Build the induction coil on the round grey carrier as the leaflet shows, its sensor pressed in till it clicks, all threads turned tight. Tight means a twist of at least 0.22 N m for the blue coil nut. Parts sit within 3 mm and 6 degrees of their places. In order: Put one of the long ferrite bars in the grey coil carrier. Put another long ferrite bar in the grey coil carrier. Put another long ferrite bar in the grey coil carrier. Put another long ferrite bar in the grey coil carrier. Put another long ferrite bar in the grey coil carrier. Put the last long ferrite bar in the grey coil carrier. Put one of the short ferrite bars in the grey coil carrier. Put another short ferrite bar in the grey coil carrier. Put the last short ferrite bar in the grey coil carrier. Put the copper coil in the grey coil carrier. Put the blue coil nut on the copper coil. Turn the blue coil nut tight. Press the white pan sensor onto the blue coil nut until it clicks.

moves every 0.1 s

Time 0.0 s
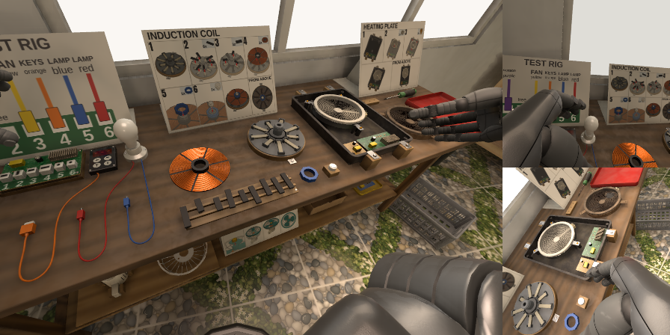C548 R581553333434559546573539556096t515488623i521606624m504606625r487607622l472604602e625577261 L425544305554568550556514419096t515512623i521394624m504394625r487393622l472396602e383580225 E465540

R499499499 L499500499
Rm500498500
Ri498500500m500481499r500489501l500498501
Ri496500500m500456485r500458494l502476507
Ri495500500m502446462r502437467l506446496
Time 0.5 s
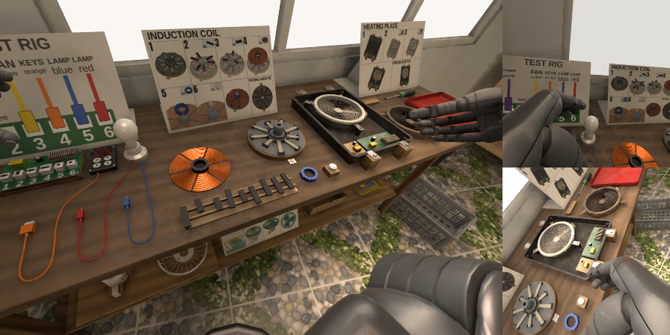C548 R581553333434559546573539556091t515488623i519605624m504582622r487588622l472596606e625577261 L425544305554568550556514419096t515512623i521394624m504394625r487393622l472396602e383580225 E465540

Rm502461457r503451448l507440468
Ri498500500m502484471l505464455
Rl501490466
Rm500499494l500501485
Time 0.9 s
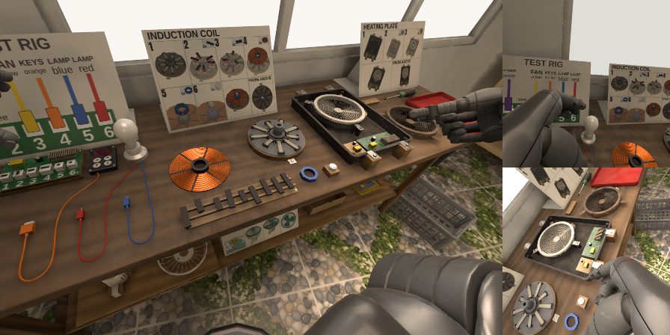C548 R581553333434559546573539556071t515488623i515605624m506544579r490539571l479538566e625577261 L425544305554568550556514419096t515512623i521394624m504394625r487393622l472396602e383580225 E465540

Ri500499500m500500495r500501495
Rt500506501i500494501l500501497
R500498499t500511501i500489501
Rt500512501i500486501
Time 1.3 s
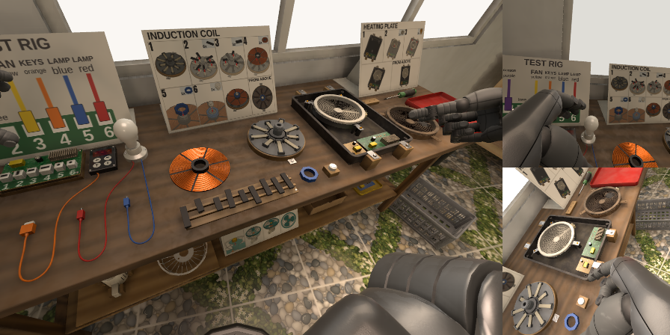C548 R581553333434559546573539556062t515494624i515598625m506544574r490540566l478539560e625577261 L425544305554568550556514419096t515512623i521394624m504394625r487393622l472396602e383580225 E465540

Rt500513500i500486500
Rt500512500i500487500
Rt500513500i500487500
Rt500513500i500488500
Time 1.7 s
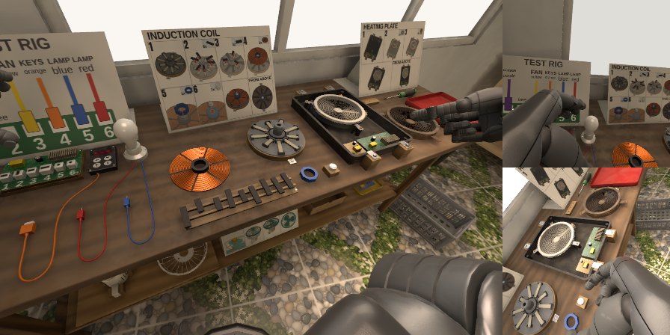C548 R581553333434559546573539556040t515508624i515582625m506544574r490540566l478539559e625577261 L425544305554568550556514419096t515512623i521394624m504394625r487393622l472396602e383580225 E465540

Rt500511500i500488500
Rt500509500i500488500
R498498499t500509500i500496500
R498497499t500509500i500495500
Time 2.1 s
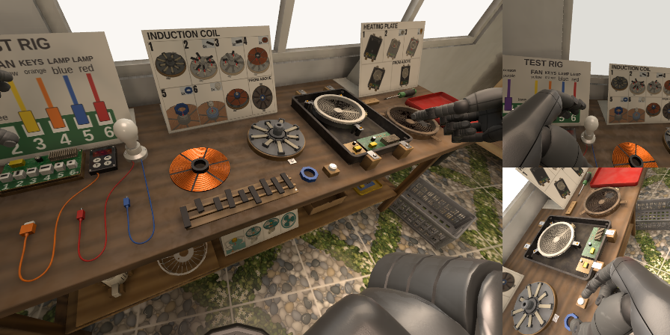C548 R581553333434559546573539556017t515523624i516567625m506543574r490540566l478539559e625577261 L425544305554568550556514419096t515512623i521394624m504394625r487393622l472396602e383580225 E465540

Rt500504499i500494499
Rt501514495i502480494m500500497r500500497l501500498
Rt500501500i500499500m500500501r499500500l501500500
Rt501510498i501494498m500500499r500500499l500500499
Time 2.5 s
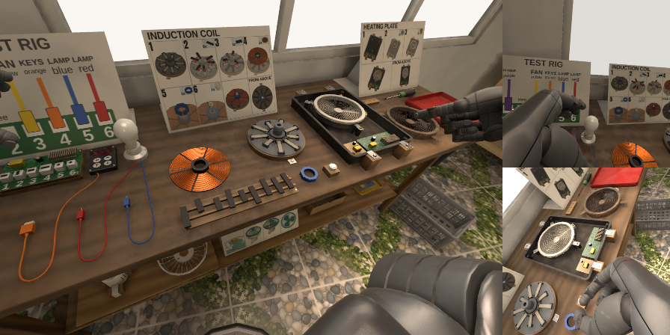C548 R581552333434559546573539556000t516534622i517554623m506543573r490540565l479539558e625577261 L425544305554568550556514419096t515512623i521394624m504394625r487393622l472396602e383580225 E465540

R498498499t499495502i498510503m500500502r500500501l500500501 L499498500
R499494499r500500501e500499505 L499493499e501494499
R499486498t499494502m500500501e499495510 L500485498e503486497
R500478498501500500500t500498501e500488513 L500477497501500500500e505478494
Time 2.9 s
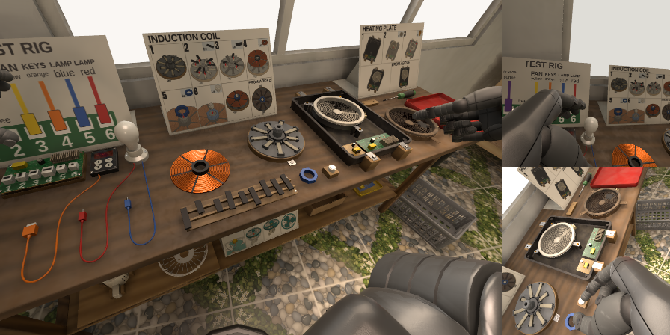C548 R580552333433559546573539556009t515530624i515563625m506544575r490540566l479539559e624578264 L425544306554568550556514419096t515512623i521394624m504394625r487393622l472396602e383579226 E465540

R500472498i500501500e500482516 L500472498e505474495
R499470499e500479517 L499471499e505472497
R498473500e500480513 L498475500e505475497
R498476500e499481510 L498477501e505477496
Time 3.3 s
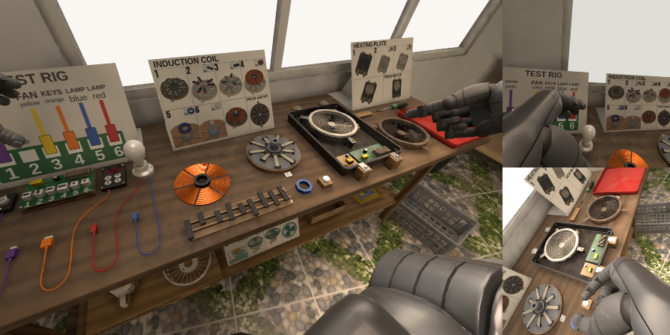C546 R577552338433559546573539556009t515529625i515564625m506544575r490540566l479539559e620581275 L421543310554568550557515419096t515512623i521394624m504394625r487393622l472396602e381579229 E465540

R499476500e499480509 L498477501e505476496
R498477500e499481508 L499478500e505477496
R498478501e498481508 L498480500e505479496
R498478501e497482508 L498480500e505479496
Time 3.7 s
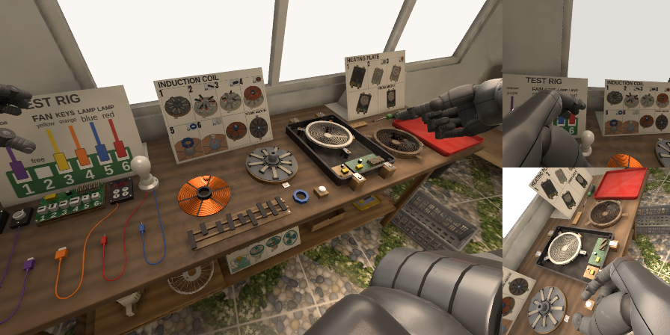C544 R574553342433559546573539556009t515529625i515564625m506544575r490540566l479539559e617584283 L418545314554568550557515419096t515512623i521394624m504394625r487393622l472396602e381581231 E465540

R498480501e497482506 L498481501e505479496
R498485500e498486500 L498487501e504484495
R498493500499500500500 L498494501499500500500e503492498
hold
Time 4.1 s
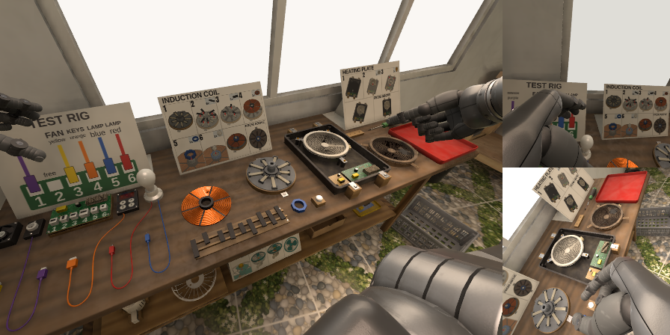C543 R571556345433559546573539556009t515529625i515564625m506544575r490540566l479539559e614587286 L416548317554568550557515419096t515512623i521394624m504394625r487393622l472396602e380583232 E465540

hold
hold
hold
hold
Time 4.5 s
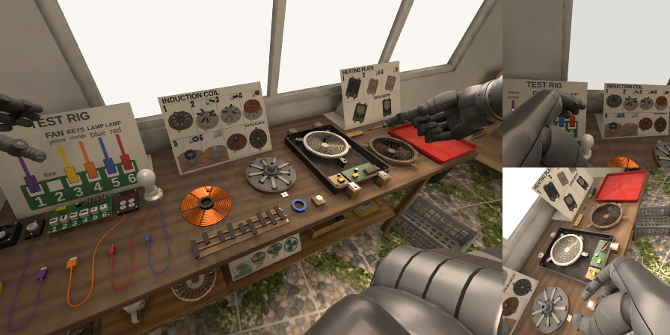C543 R572556345433559545573539556009t515529625i515564625m506544575r490540566l479539559e615587286 L416548317554568550557514419096t515512623i521394624m504394625r487393622l472396602e381583232 E465540

B500498499
B501490497
B503480493
L502500502500500500500 B505469489
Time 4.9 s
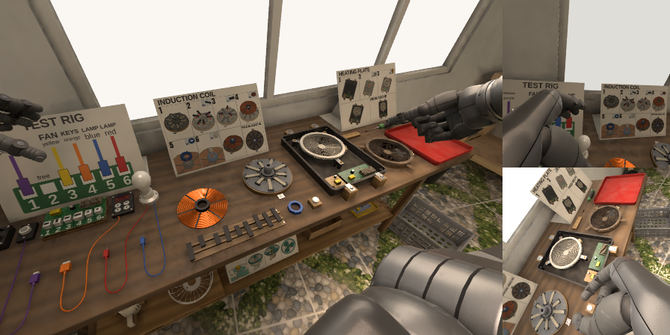C543 R572555345434559546573539556009t515529625i515564625m506544575r490540566l479539559e616587288 L416548318554568550557514419096t515512623i521394624m504394625r487393622l472396602e382583234 E465540

B506459485
B507451482
B508445480
B508441479
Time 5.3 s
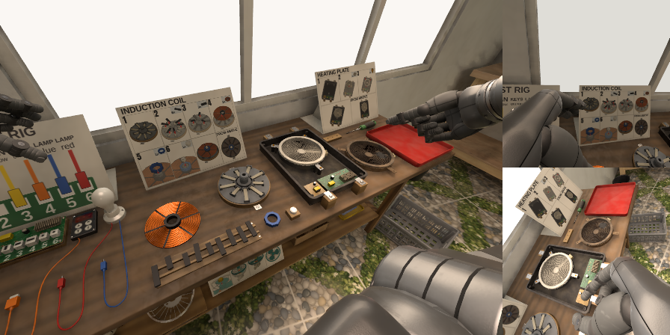C543 R572556345433559545573539556009t515529625i515564625m506544575r490540566l479539559e612587285 L416548317554568550557514419096t515512623i521394624m504394625r487393622l472396602e379583229 E465540

B508440478
B508440478
B508443479
B508447481
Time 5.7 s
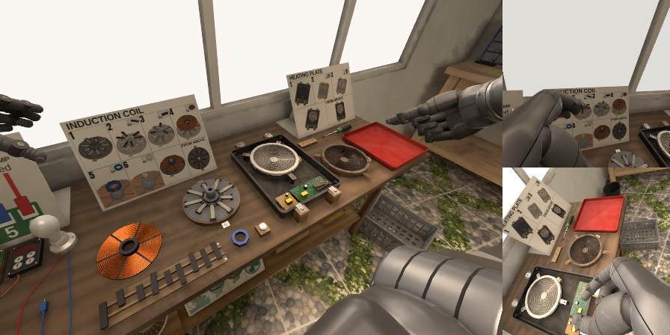C543 R572556345433559545573539556009t515529625i515564625m506544575r490540566l479539559e614587286 L416548317554568550557514419096t515512623i521394624m504394625r487393622l472396602e380583231 E465540

B507454483
B505462486
B504472490
B503482494
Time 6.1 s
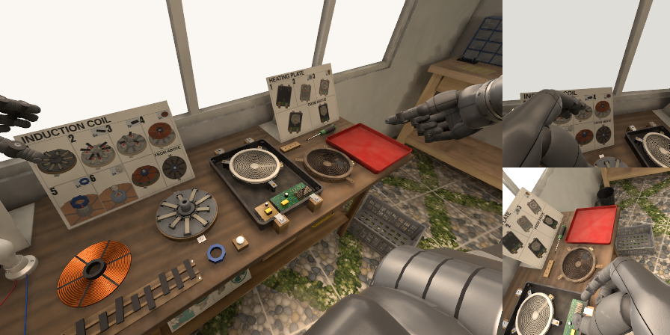C543 R571556344433559545573539556009t515529625i515564625m506544575r490540566l479539559e613586285 L415548317554568550557514419096t515512623i521394624m504394625r487393622l472396602e379583229 E465540

B501492497
hold
hold
hold
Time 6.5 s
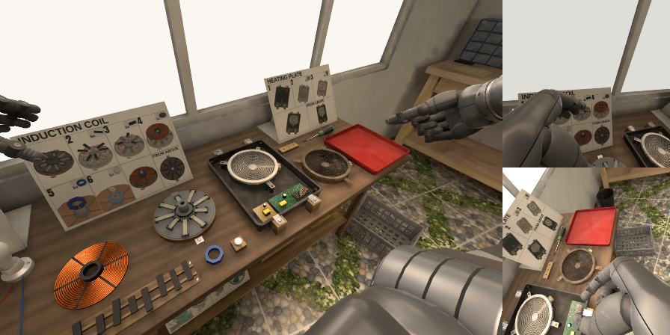C543 R571556345433559545573539556009t515529625i515564625m506544575r490540566l479539559e615586287 L416548317554568550557514419096t515512623i521394624m504394625r487393622l472396602e381584232 E465540

hold
hold
hold
hold
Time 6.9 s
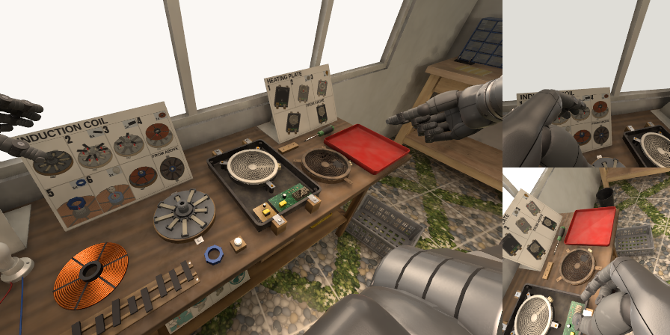C543 R572556345433559545573539556009t515529625i515564625m506544575r490540566l479539559e614587286 L416548317554568550557514419096t515512623i521394624m504394625r487393622l472396602e380583232 E465540

hold
hold
hold
E503501
E521507
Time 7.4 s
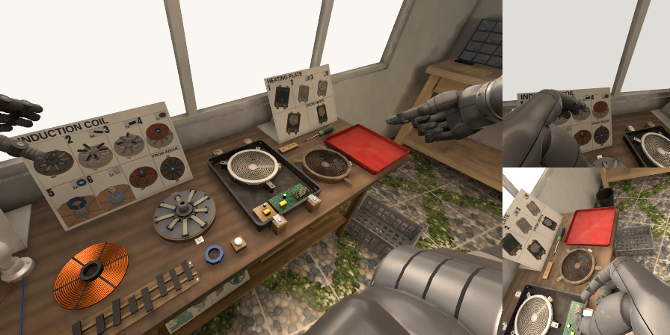C543 R572556345433559545573539556009t515529625i515564625m506544575r490540566l479539559e615587286 L416548317554568550557514419096t515512623i521394624m504394625r487393622l472396602e381583232 E465540

E551517
E584528
E606536
E610537
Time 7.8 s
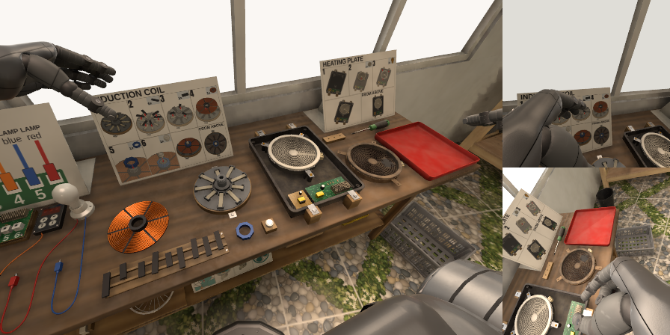C548 R601554321448559562585539534009t515529625i515564625m506544575r490540566l479539559e626584253 L444546337566568533532514407096t515512623i521394624m504394625r487393622l472396602e386581265 E481546

E593531
E560520
hold
hold
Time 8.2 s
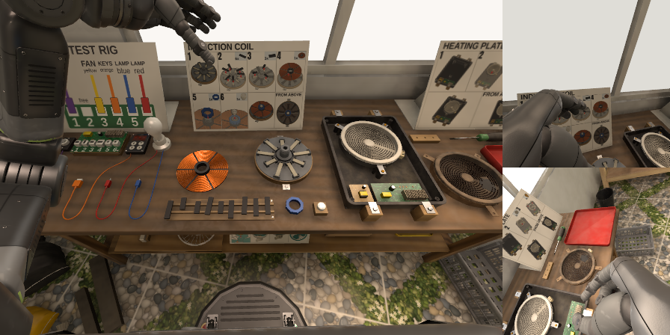C555 R625552286470559575592539506009t515529625i515564625m506544575r490540566l479539559e628582213 L480544350573568511502514401096t515512623i521394624m504394625r487393622l472396602e403579299 E499552

hold
hold
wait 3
R498499501
R497500503500499501500
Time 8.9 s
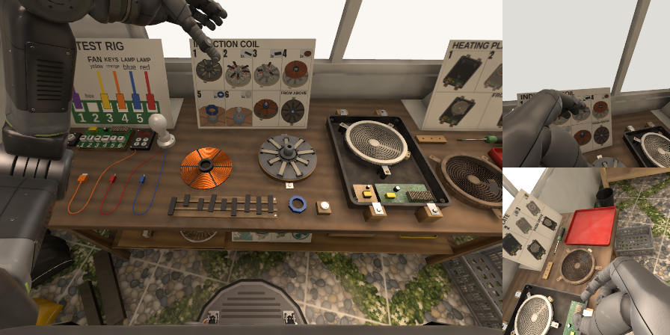C555 R625552284471559575592539505009t515529625i515564625m506544575r490540566l479539559e628582212 L482544350573568510500514401096t515512623i521394624m504394625r487393622l472396602e404579300 E500552

R494502506500497502500
R492503509501496503500
R489505511501495505500
R486506513501494506500
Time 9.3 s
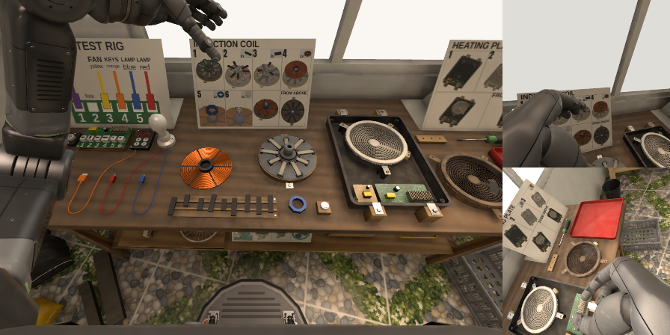C555 R622553288463557574589544510009t515529625i515564625m506544575r490540566l479539559e627583212 L482544350573568510500514401096t515512623i521394624m504394625r487393622l472396602e404579300 E500552

R483507515501492508500e499505506
R480507517501491509500e500506507
R477508519501490511500e500506507
R474509520501489512500e500506506
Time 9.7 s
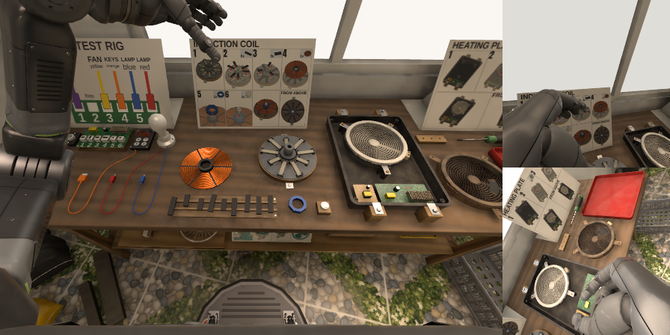C555 R613557294447550569580555521009t515529625i515564625m506544575r490540566l479539559e627584214 L482544350573568510500514401096t515512623i521394624m504394625r487393622l472396602e404579300 E500552

R470509521502488514500e498507507
R466508521501488516500e499507508
R463508520501487519500e498508509
R460507519500487521500e499509510
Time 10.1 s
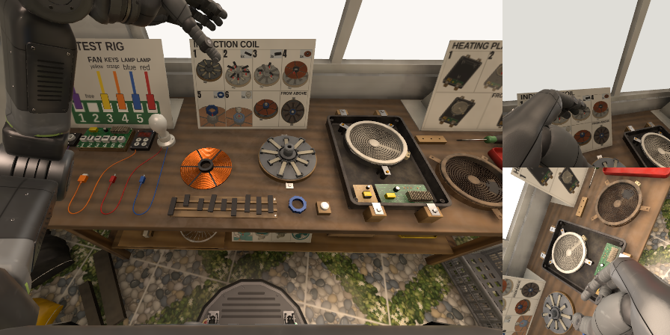C555 R599560302426534558561572535009t515529625i515564625m506544575r490540566l479539559e627587217 L482544350573568510500514401096t515512623i521394624m504394625r487393622l472396602e404579300 E500552

R459505518500487523500e498509510
R456503517499487525500e498508511
R455501515498487527500e497509511
R454499513496487528500e497509513
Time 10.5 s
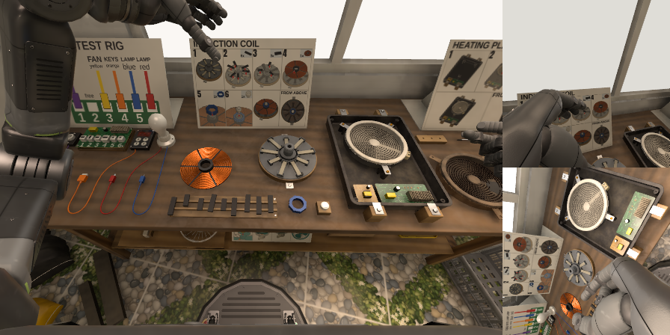C555 R581560307410507543526588540009t515529625i515564625m506544575r490540566l479539559e626590221 L482544350573568510500514401096t515512623i521394624m504394625r487393622l472396602e404579300 E500552

R455496512494487530500e497509514
R456494511492488532500e497509514
R458492510490489532500e497510514
R460491510488490533500
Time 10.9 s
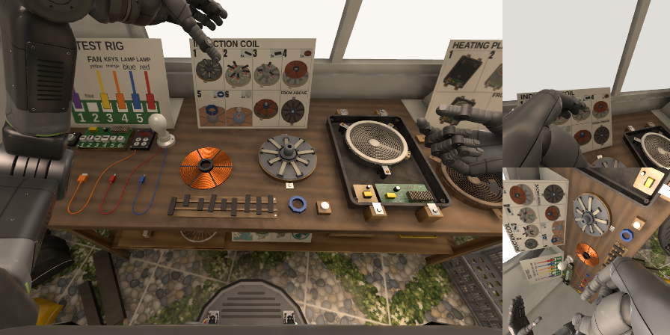C555 R564556311409472530481594530009t515529625i515564625m506544575r490540566l479539559e625593227 L482544350573568510500514401096t515512623i521394624m504394625r487393622l472396602e404579300 E500552

R463490511485491534500
R466490512482491534500
R469491514479491533500e496508517
R472494517477492532500e496507517
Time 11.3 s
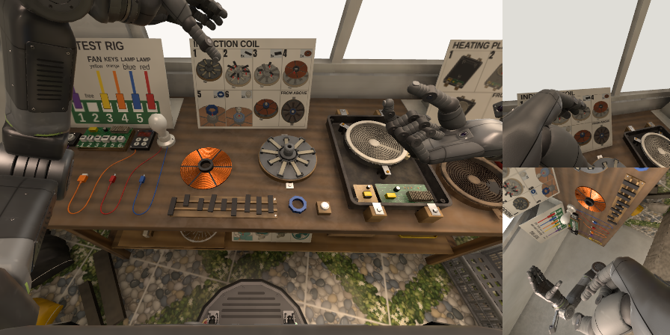C555 R552552316426441532438579502009t515529625i515564625m506544575r490540566l479539559e624597234 L482544350573568510500514401096t515512623i521394624m504394625r487393622l472396602e404579300 E500552

R473498519474493532500e495506516
R475503521471494530500e495507516
R475508524469495528500e495505516
R475515526467495526500e495505517
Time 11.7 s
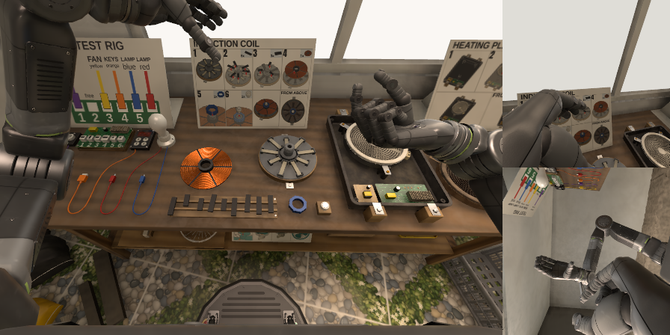C555 R544552325446432549416548474009t515529625i515564625m506544575r490540566l479539559e622599240 L482544350573568510500514401096t515512623i521394624m504394625r487393622l472396602e404579300 E500552

R474521526465495523500e495503517
R474529526463496521500e495503517
R472535525461497518500e496502517
R470541524460498516500e495503518
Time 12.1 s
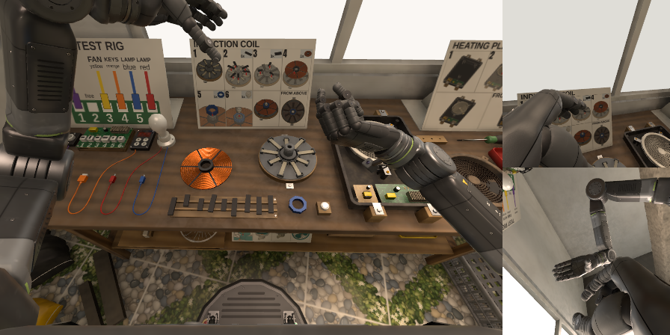C555 R533566337461455580410498456009t515529625i515564625m506544575r490540566l479539559e620600247 L482544350573568510500514401096t515512623i521394624m504394625r487393622l472396602e404579300 E500552

R469542523460501514500e493504520
R470539522461504512500e491504521
R472534518464506508500
R473530512468507505500
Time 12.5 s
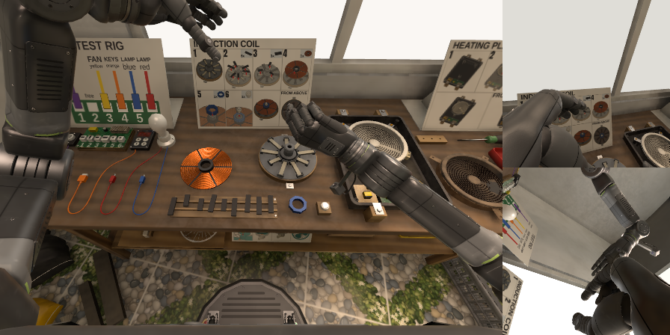C555 R522583346470495595411466470009t515529625i515564625m506544575r490540566l479539559e616602255 L482544350573568510500514401096t515512623i521394624m504394625r487393622l472396602e405579300 E500552

R474529506471506501500
R474531500472505499500e488503520
R475531494473503497500e489502519
R475532487474501495500e488503518
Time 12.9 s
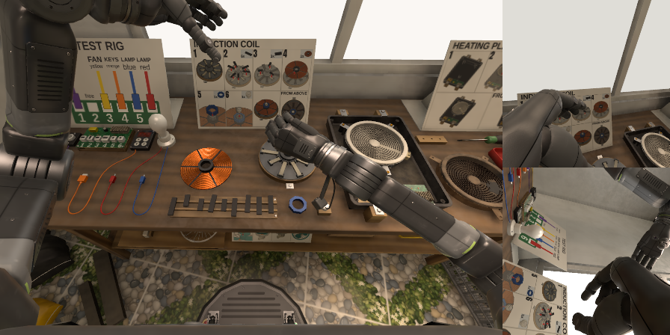C555 R512597346477532592409460491009t515529625i515564625m506544575r490540566l479539559e611604263 L482544350573568510500514401096t515512623i521394624m504394625r487393622l472396602e405579300 E500552

R477531484475500493500e490500519
R480531480477500492500e490499518
R482529477479499491500
R485527475481499490500
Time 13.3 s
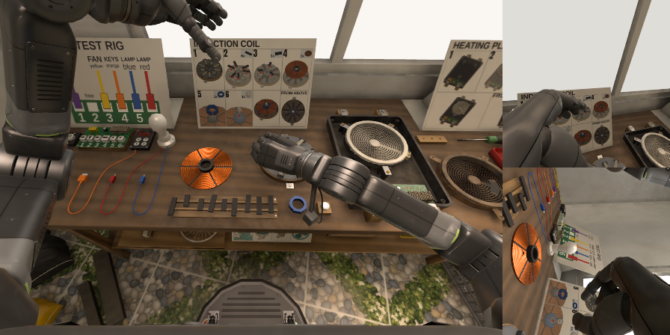C555 R505611338482560578405470501009t515529625i515564625m506544575r490540566l479539559e607604270 L482544350573568510500514401096t515512623i521394624m504394625r487393622l472396602e405579300 E500552

R488524474482498490500
R491522474484498490500
R494519475486497490500
R496516477488497490500
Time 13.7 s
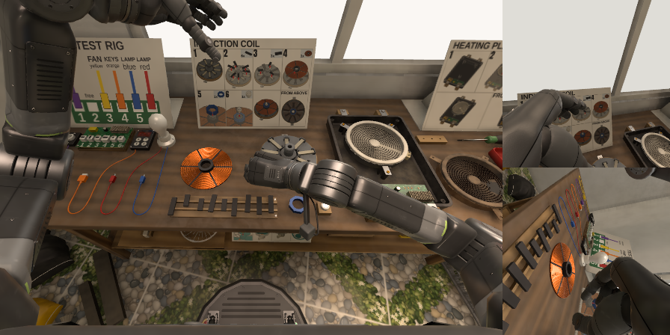C555 R502620327489577563401484503009t515529625i515564625m506544575r490540566l479539559e603604275 L482544350573568510500514401096t515512623i521394624m504394625r487393622l472396602e405579300 E500552

R498513479490497490500
R499512480491498491500
R500509483493498493500
R500507486494499494500
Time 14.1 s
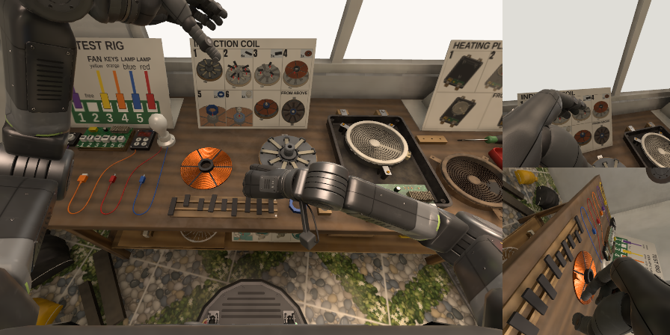C555 R502625320497584554400496501009t515529625i515564625m506544575r490540566l479539559e601604278 L482544350573568510500514401096t515512623i521394624m504394625r487393622l472396602e405579300 E500552

R501505490496499495500e498496507
R501503493497499497500
R501501496498499498500
hold
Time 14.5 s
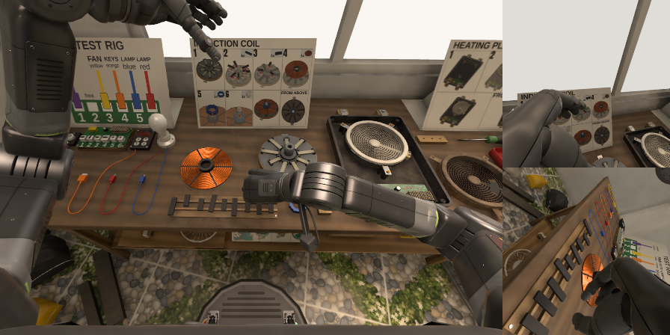C555 R502627317500586550400500500009t515529625i515564625m506544575r490540566l479539559e600602280 L482544350573568510500514401096t515512623i521394624m504394625r487393622l472396602e405579300 E500552

hold
R500499499
hold
hold
R501499498
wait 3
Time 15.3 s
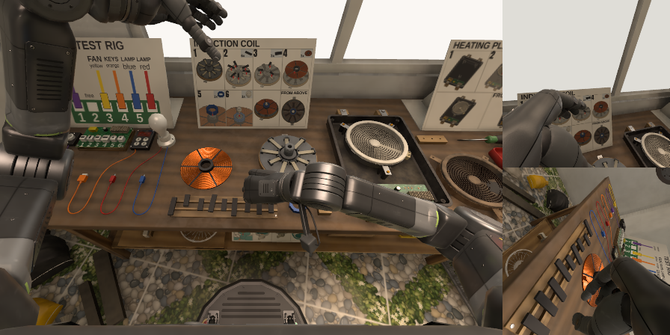C555 R503627317500587550400500500009t515529625i515564625m506544575r490540566l479539559e600602280 L482544350573568510500514401096t515512623i521394624m504394625r487393622l472396602e405579300 E500552

R501508499
R501518498
R502524498
R501523498
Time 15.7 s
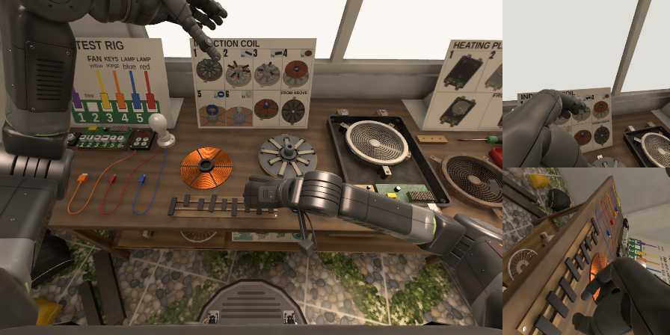C555 R503634317500587550400500500009t515529625i515564625m506544575r490540566l479539559e601604277 L482544350573568510500514401096t515512623i521394624m504394625r487393622l472396602e405579300 E500552

R501523499
R501523499
R501519499
R501514499t500504500i500497500
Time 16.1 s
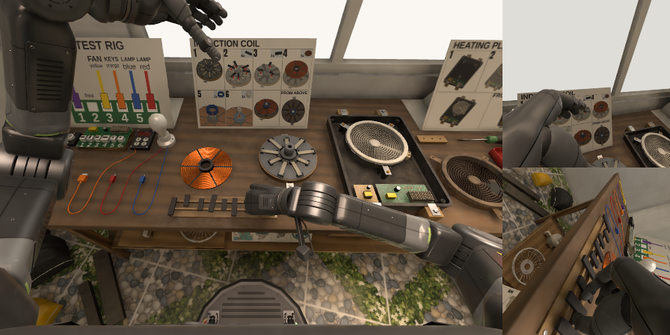C555 R503642317500587550400500500009t515529625i515564625m506544575r490540566l479539559e601607274 L482544350573568510500514401096t515512623i521394624m504394625r487393622l472396602e405579300 E500552

R500508499t500506500i500495500
R500504499
Ri501495500
Rt501504499i501496499m500500499
Rt501509497i501492497m500500497r500501498l500500498
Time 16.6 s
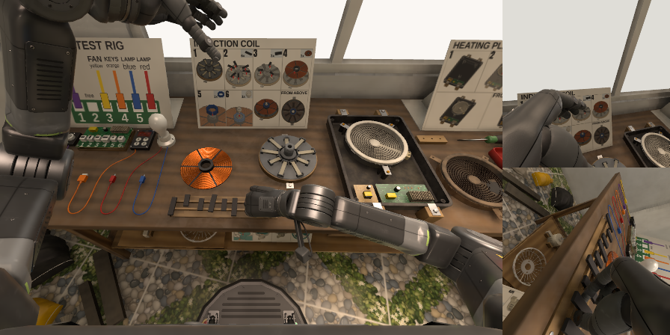C555 R503644316500586550400500500003t515533625i516560626m506544574r490540566l479539559e601608273 L482544350573568510500514401096t515512623i521394624m504394625r487393622l472396602e405579300 E500552

Rt502512496i502489496r500500497l501500497
Rm500500497r500500497
R500496499t501512496i502489496m500500497r500500497l501501497
R500491499m500500497r500500497
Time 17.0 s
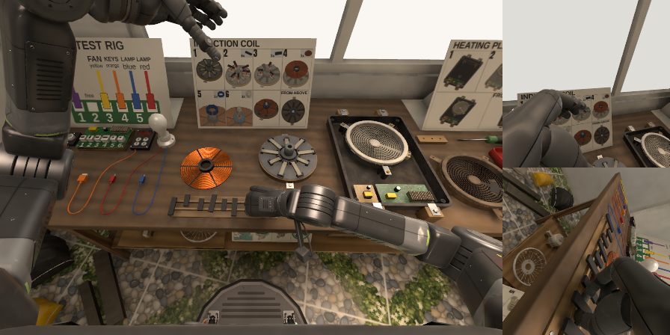C555 R503643316500587550400500500002t515534624i516559625m506544570r490540562l479540555e601608273 L482544350573568510500514401096t515512623i521394624m504394625r487393622l472396602e405579300 E500552

R501481501501498501500m500500497r500500497l500500498
R502471503501493501500m500500497r500500497l500500498
R504465512500489500500
R508464526500488500500m500500497r500501497l500501498
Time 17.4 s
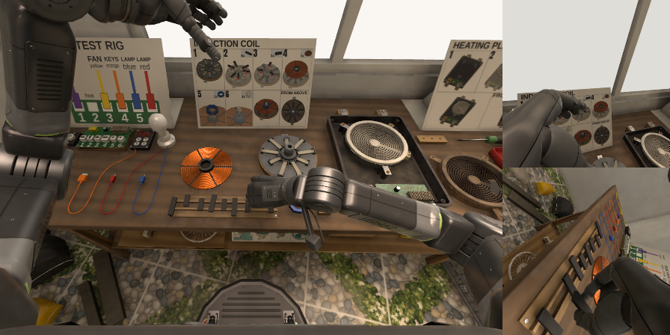C555 R504634318496586550400500492002t515535624i516559625m506544567r490540559l479540553e603602277 L482544350573568510500514401096t515512623i521394624m504394625r487393622l472396602e405579300 E500552

R512471541500487500500
R515483551499487500500t502511497m500500497l500501498
R516492556499487500500
R516495555500488500500m500501498r500501499l500501499
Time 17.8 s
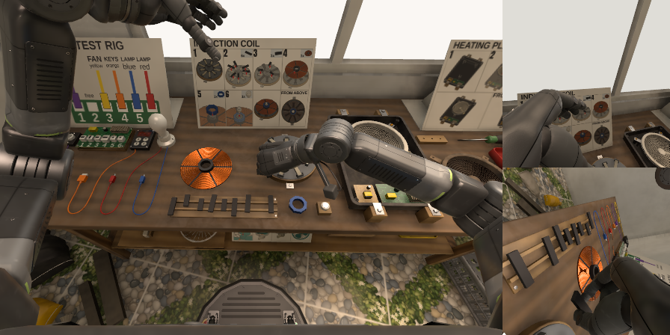C555 R509627340486587548404500473002t515534624i516559625m507544563r490541557l478541551e605590286 L482544350573568510500514401096t515512623i521394624m504394625r487393622l472396602e405579300 E500552

R516496555501488500500
R516496554501487500500
R516497556500487500500t501512496r499502499
R516500555500487500500
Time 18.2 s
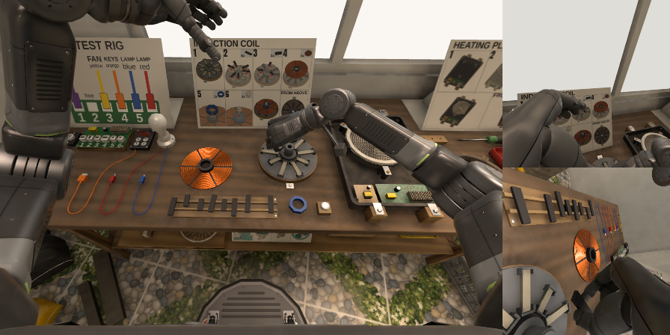C555 R515626359479587546409500458003t516534624i516559625m506545563r490542556l478542551e597586294 L482544350573568510500514401096t515512623i521394624m504394625r487393622l472396602e405579300 E500552

R514507548501488500500
R511518536501488500500
R507524521501488500500
R504522509501487500500
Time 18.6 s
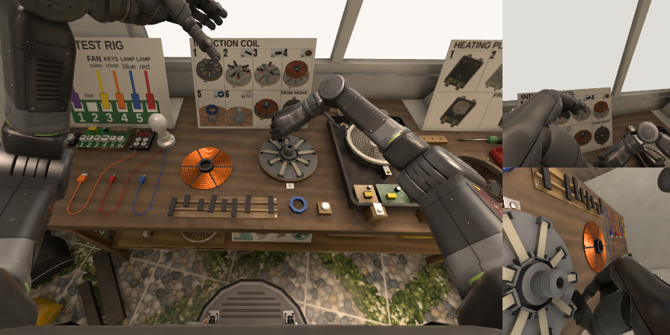C555 R519633375470586541419499441003t515534624i516559625m506545563r490543555l478542551e583586302 L482544349573568510500514401096t515512623i521394624m504394625r487393622l472396602e405578299 E500552

R502514502501490499500
R501506499
R500501499500499499500
R501499499
